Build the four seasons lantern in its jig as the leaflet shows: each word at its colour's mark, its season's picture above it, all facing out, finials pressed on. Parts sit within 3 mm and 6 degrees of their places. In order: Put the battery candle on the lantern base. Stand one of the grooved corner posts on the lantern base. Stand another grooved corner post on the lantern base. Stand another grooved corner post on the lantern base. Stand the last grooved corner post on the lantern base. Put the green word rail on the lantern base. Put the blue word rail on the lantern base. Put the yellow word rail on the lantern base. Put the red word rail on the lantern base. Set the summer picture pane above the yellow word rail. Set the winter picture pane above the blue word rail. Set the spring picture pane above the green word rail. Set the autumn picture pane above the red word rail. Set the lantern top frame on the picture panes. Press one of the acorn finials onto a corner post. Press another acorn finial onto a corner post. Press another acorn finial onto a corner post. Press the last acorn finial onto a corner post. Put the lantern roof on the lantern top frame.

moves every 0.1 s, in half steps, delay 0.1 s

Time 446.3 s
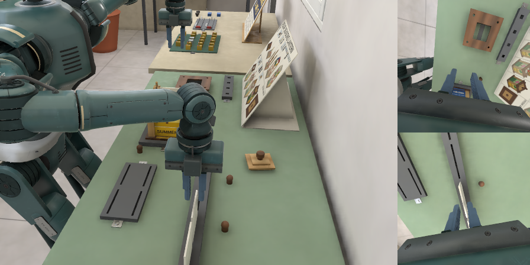C530 R497624403500600500600500491018e426563379 L478600580500600500600500491034e427563633

hold
R500508500
R498516500
R498528500500502500500
R499534502
R500530502
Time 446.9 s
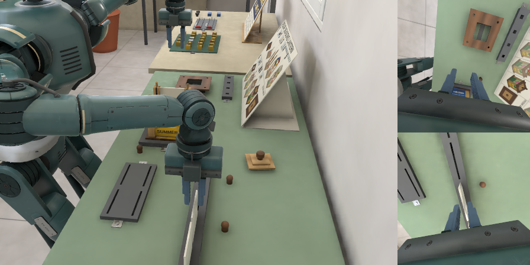C530 R497628403500600500599500490018e427564379 L478600580500600500600500491034e427563633

R500520500e502498501
R500510500
R500502500
hold
R500500498500500500482
hold
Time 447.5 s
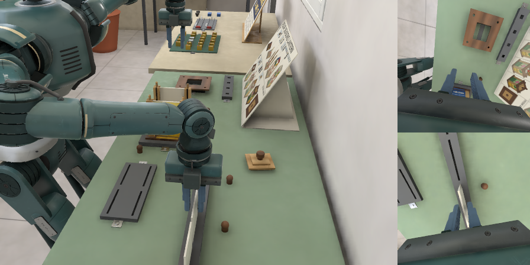C530 R497632404500600500599500490018e427564379 L478600580500600500600500491034e427563633

R500500500
hold
R500498500
R500488500
R500474502
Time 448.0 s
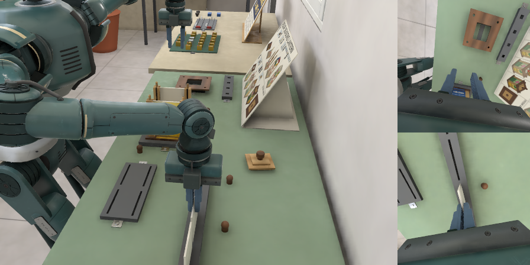C530 R497632404500600500599500490003e427564379 L478600580500600500600500491034e427563633

R498454507
R496438517
R488440544
R480454569
R475464589
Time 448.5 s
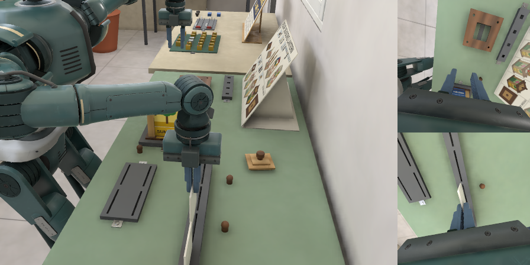C530 R496620408500600500599500490003e426561379 L478600580500600500600500491034e427563633

R471466600
R470466604e526472522
R470466604e529468526
R468466605e535468533
R468466605502500501500e538468538
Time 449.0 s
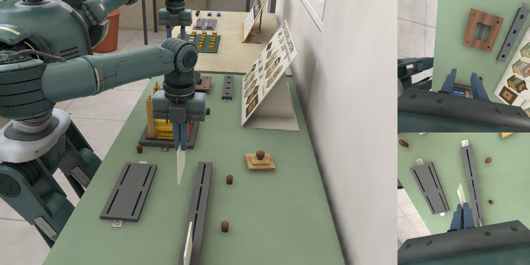C530 R488611434500600499599500490003e432554384 L478600580500600500600500491034e427563633

R470464604
R470464604
R470466604
R470466604
R468466605e540462570
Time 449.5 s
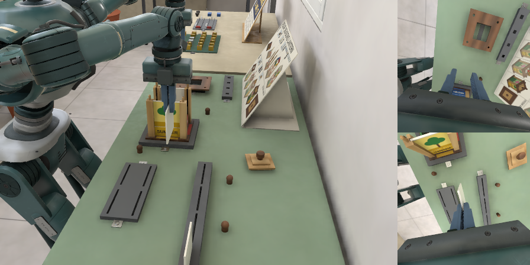C530 R479601462500600500599500490003e443546396 L478600580500600500600500491034e427563633

R470466604e535460576
R470466604e532464581
R470466604e527466586
R470466604e522466589
R472466602e516470591
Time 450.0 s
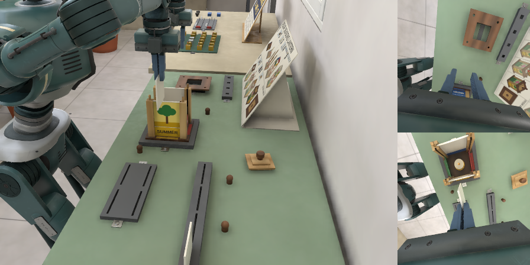C530 R471592490500600499600500490003e452536418 L478600580500600500600500491034e427563633

R473472591e510476584
R476482578
R483504556
R490524533
R497528513500498502500
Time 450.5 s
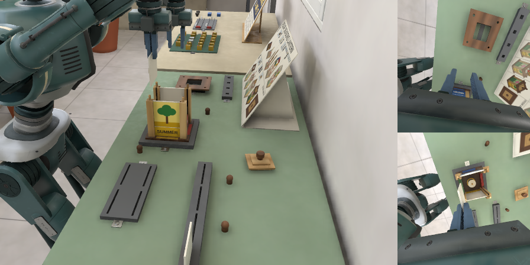C530 R464587513500600499600500490003e455530438 L478600580500600500600500491034e427563633

R500520502
R500510500
R500506500
hold
hold
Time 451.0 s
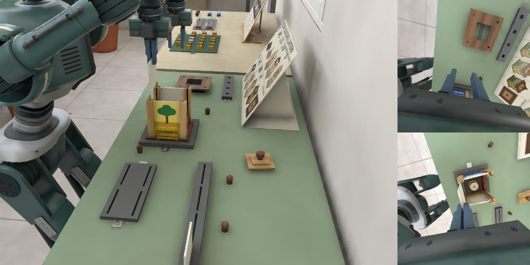C530 R463592514499600500600501491003e457532440 L478600580500600500600500491034e427563633

hold
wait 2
R500510500
R498518500
R498520500
R500516500
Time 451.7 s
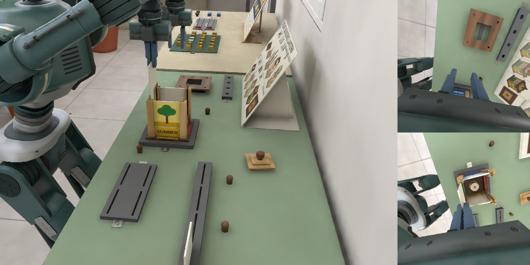C530 R463594514499600500600501491003e457533440 L478600580500600500600500491034e427563633

R500510500
R500506500
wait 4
R500500500
hold
hold
R498504500
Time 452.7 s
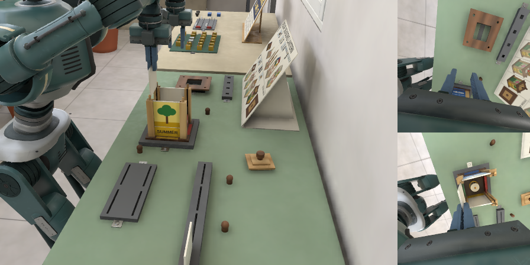C530 R463596514499600500600501491003e458534440 L478600580500600500600500491034e427563633

R499508502
R499510502
R500510500
hold
hold
